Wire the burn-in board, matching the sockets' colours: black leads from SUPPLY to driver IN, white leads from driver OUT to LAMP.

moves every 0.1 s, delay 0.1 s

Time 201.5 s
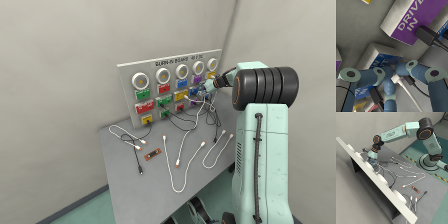C539 R558598430461567563541574446009t500493640i513507644m485505644e554532311 E469539

R510487483
R513482480i499501500
R509487487t500495503i502501501m499502501
Rt500491505i503502502m498503502
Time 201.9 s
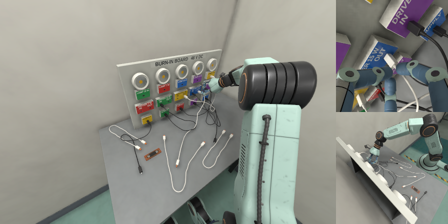C539 R562592423461567563541574446010t500492640i513508644m485506644e554528306 E469539

Rt500490505i504502502m498503502
Rt500492504m498503502
R500499499t500495502i502501501
R501497498t500497501i502501501
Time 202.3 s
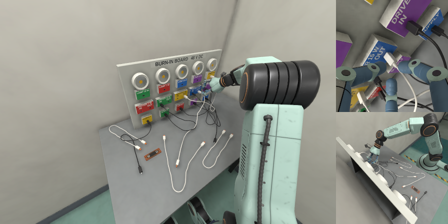C539 R562592423461567563541574446023t500481646i517510646m482510646e554527305 E469539

R503495495
R506490490
R508485483500499500500
R507483475499496500500
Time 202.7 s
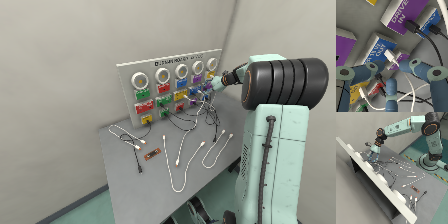C539 R564589419461567563541574446026t500479646i518510647m482510647e554525303 E469539

R505483469499492500500
R500489464500486500500
R493496462500480501500
R486504463499476501500
